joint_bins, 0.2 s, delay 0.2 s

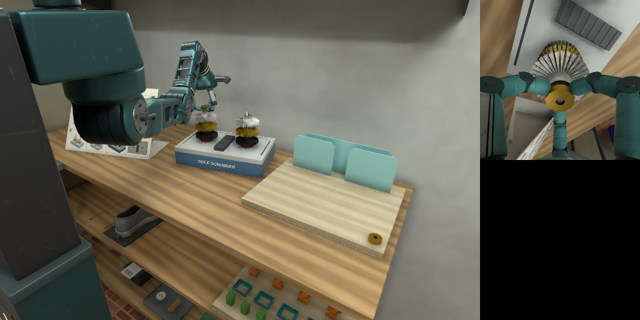R joints -28 69 58 -11 -89 -167, 646 276 1004, 0 -1 -100, -98 -20 0, 29, tips 0 -22 135, 19 11 135, -20 12 135. Torso joints 557. Base. Camera -215 -488 1366, 73 51 -45, 57 -82 0

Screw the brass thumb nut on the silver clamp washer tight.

123 135 112 96 124 173 22 128 128 127 128 128 128 128 128 128 128 128 128 128
